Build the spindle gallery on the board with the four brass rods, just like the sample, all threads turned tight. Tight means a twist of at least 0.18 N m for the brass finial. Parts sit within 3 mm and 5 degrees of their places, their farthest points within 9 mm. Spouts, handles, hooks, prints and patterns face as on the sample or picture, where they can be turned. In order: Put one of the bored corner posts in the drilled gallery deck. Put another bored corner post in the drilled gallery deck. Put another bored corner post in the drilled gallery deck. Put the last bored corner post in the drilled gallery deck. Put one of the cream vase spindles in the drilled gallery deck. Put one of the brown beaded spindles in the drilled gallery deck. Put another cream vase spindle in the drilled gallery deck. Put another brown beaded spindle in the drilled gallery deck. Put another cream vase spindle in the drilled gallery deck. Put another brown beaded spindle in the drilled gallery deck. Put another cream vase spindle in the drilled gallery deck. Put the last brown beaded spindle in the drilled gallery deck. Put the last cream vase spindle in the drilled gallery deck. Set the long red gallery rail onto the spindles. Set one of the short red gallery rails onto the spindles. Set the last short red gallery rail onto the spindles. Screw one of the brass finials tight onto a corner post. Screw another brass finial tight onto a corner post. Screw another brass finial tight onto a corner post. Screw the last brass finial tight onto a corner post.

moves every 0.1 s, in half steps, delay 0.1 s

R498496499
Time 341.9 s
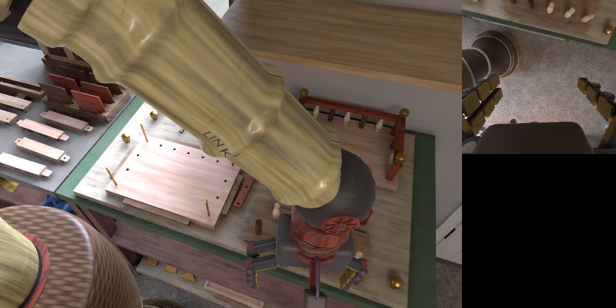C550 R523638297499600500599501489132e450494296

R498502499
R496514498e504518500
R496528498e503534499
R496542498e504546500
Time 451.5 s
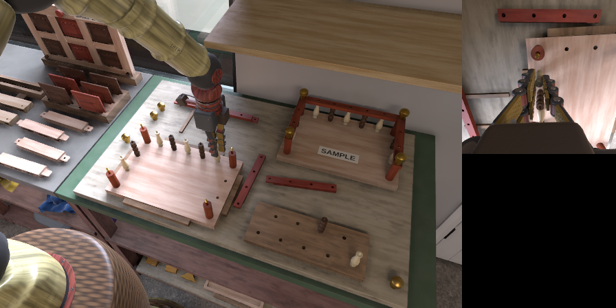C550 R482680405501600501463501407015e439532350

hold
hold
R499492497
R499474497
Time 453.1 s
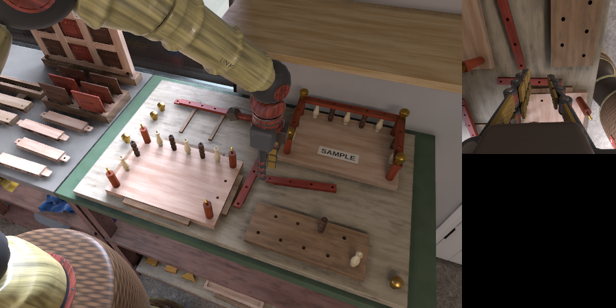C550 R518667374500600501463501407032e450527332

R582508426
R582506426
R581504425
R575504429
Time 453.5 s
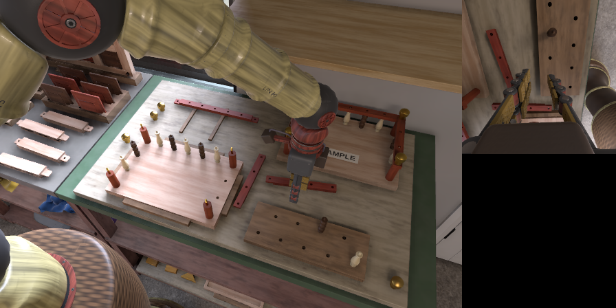C550 R536669358500600501463501407032e461532326

R566504439498498499500
R549502455
R531502472
R512498486
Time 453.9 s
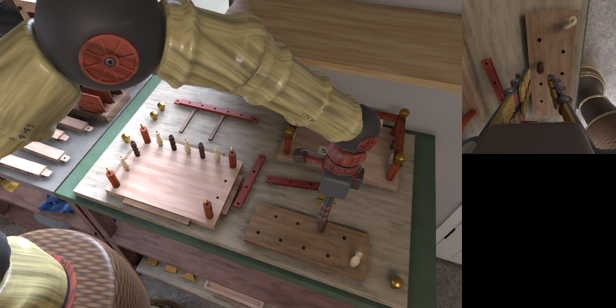C550 R549670347499600500464500407032e470537320

hold
hold
hold
R498510499
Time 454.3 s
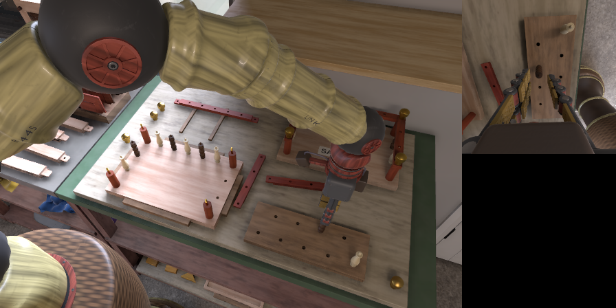C550 R550670346500600500464500407032e471537320

R498526499500502500500
R496538498
R499540497500500500475
R497532497
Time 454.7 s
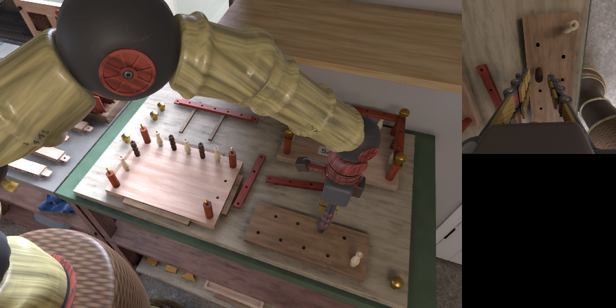C550 R550677346500600500463500407032e473540320

R496518498501500498500
R498504499
hold
hold
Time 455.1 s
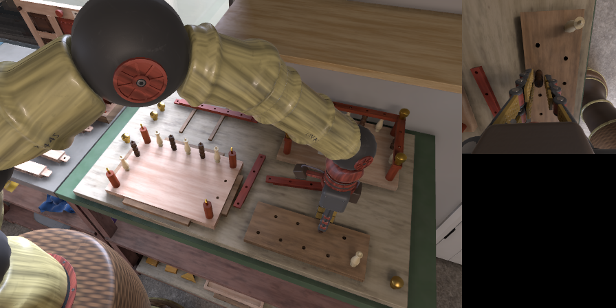C550 R550681346500600500463500407016e474543321

hold
hold
R498494499
R496476498
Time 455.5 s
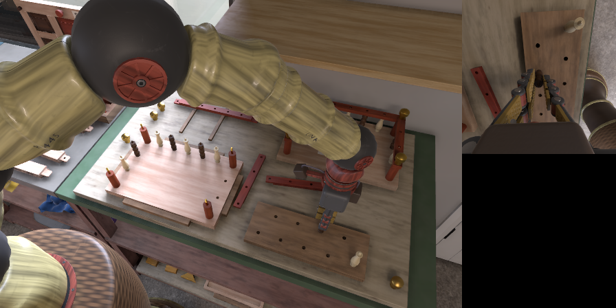C550 R550681346500600500463500407014e475543321

R494458500
R484448508
R466452519
R442470535
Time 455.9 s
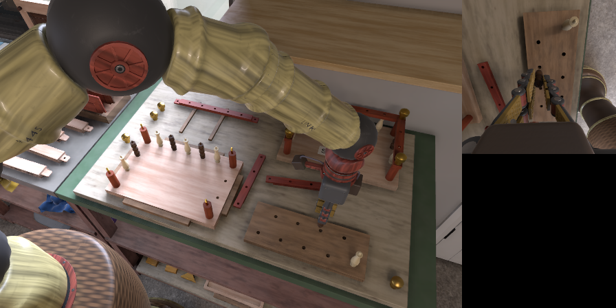C550 R548673347500600500463500407014e471539321

R422488548
R411498554
R410498556
R411500554
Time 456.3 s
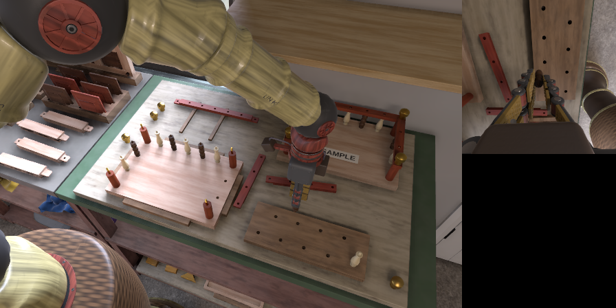C550 R534671356501600500463500407014e461532325

R411500554
R411500554
R410498556
R410498556
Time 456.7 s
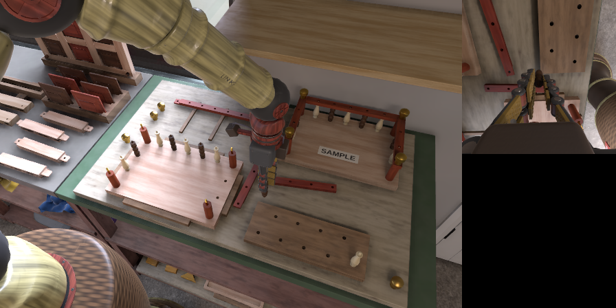C550 R513672370501600499463500407014e452528330

R413498555
R419500551
R428498544
R447498530
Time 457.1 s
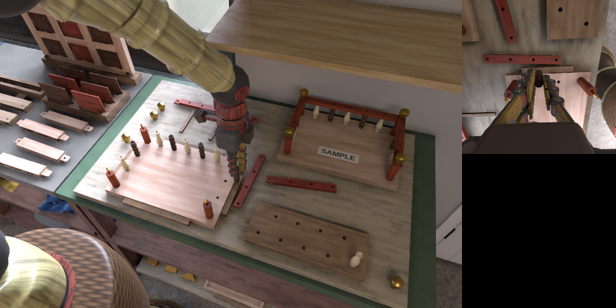C550 R495672382501600499463500407014e442525335

R466498519
R484498508
hold
hold
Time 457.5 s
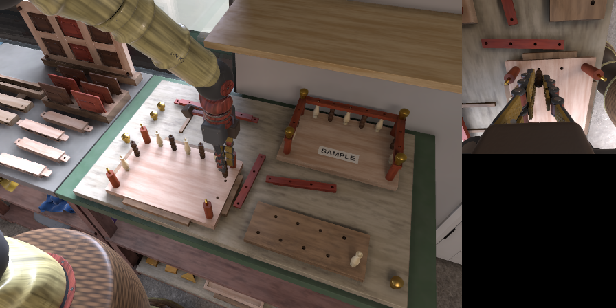C550 R489672386500600500463500407014e439525337

hold
R496508498
R496518498
R496520498
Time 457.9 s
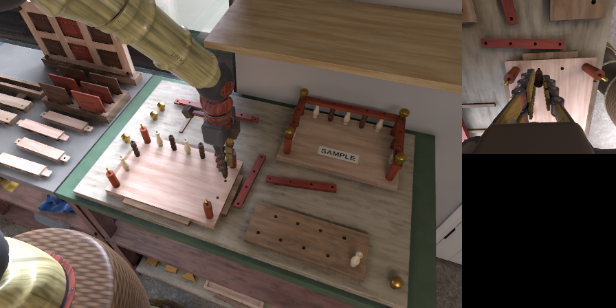C550 R488674386500600500463500407014e439525338

R498512499
R498512499
R499516497
R497524497
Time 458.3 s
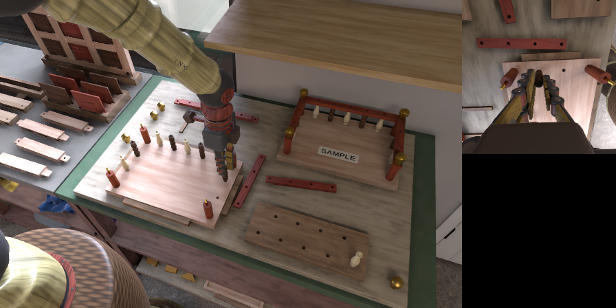C550 R488678386500600500463500407014e441527339

R494532493
R494532493
hold
hold
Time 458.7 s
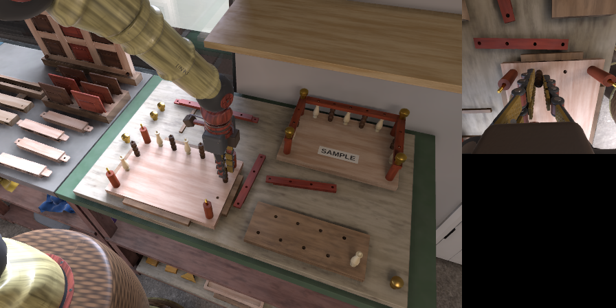C550 R488680386501600501463501407014e442529340

R497510497499500502518
R499500497
R499498497
hold
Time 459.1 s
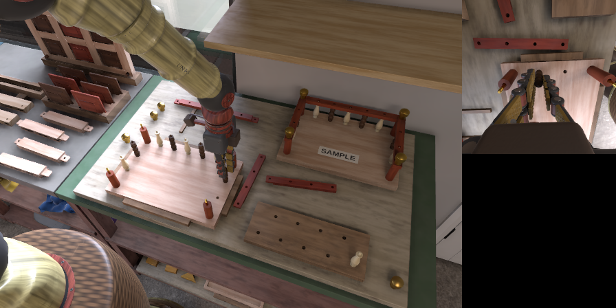C550 R488680386500600500463500407014e442529341

hold
hold
hold
R496492498
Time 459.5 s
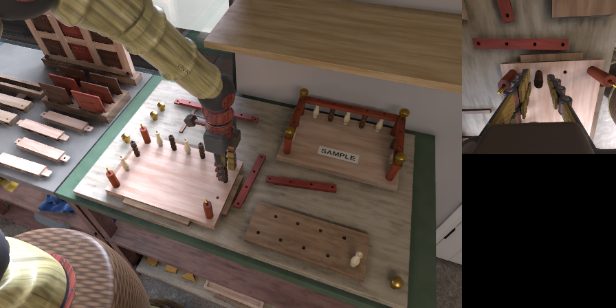C550 R489681386500600500463500407032e442529340

R498476499
R501456498
R512444487
R526448474
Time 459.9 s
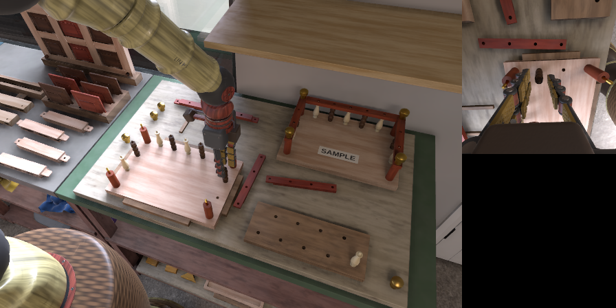C550 R489675386500600500463500407032e440526338

R551468456
R570490440
R582498432
R585498431
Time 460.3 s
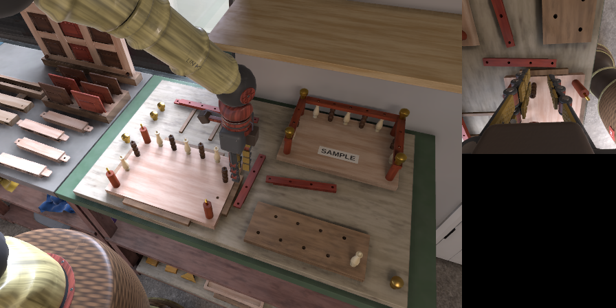C550 R501670376499600501463500407032e443524332

R581498429
R581498429
R581498429
R583498430
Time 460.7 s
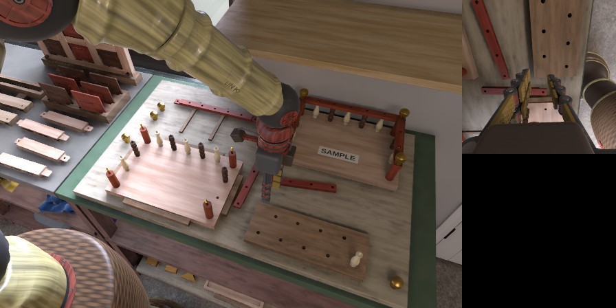C550 R517670363499600501463500407032e452527326

R585498431
R583498430
R580498431
R582496432
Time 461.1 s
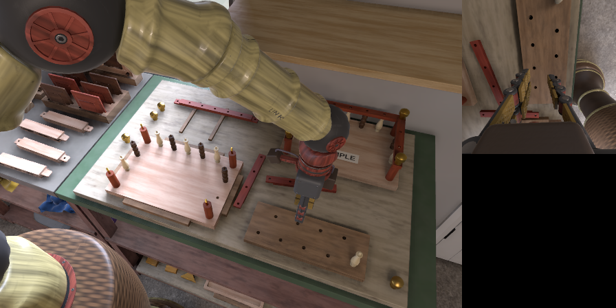C550 R536670348499600501463500407032e462531320

R583496430
R580498431
R576498436499500497500
R567498443
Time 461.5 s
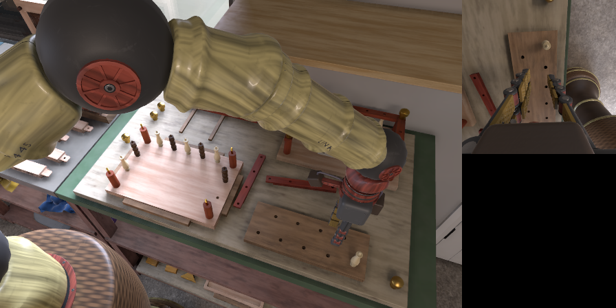C550 R556670331499600501463500407032e472538313

R548498457
R528498473
R512496487
hold
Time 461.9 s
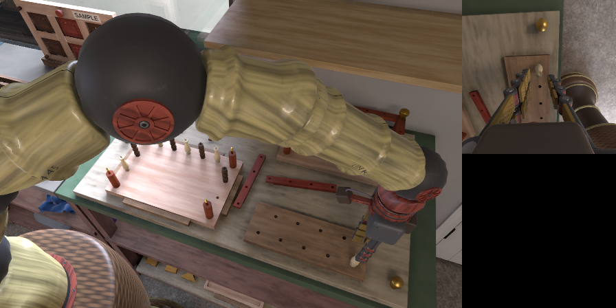C550 R566671323499600500463500407032e479543309

hold
hold
R498510499
R497522501
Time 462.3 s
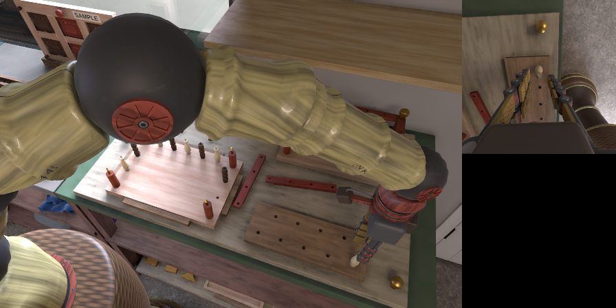C550 R566671323500600500463500407032e479543309

R496534500
R498536499500500500468
R496532498
R496520498
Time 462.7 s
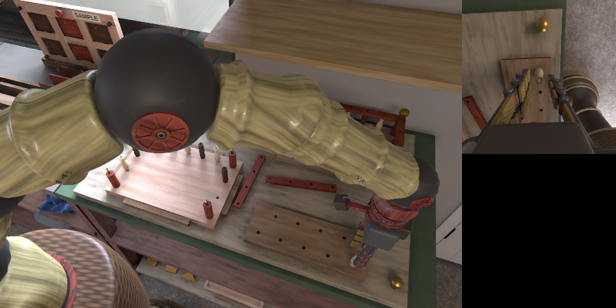C550 R566679324499600500463500407032e482547310

R498506499
hold
hold
hold
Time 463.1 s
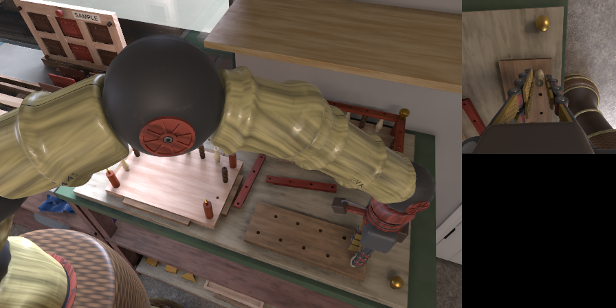C550 R566681324500600500463500407019e482548310

hold
R497494497
R497476497
R496456500
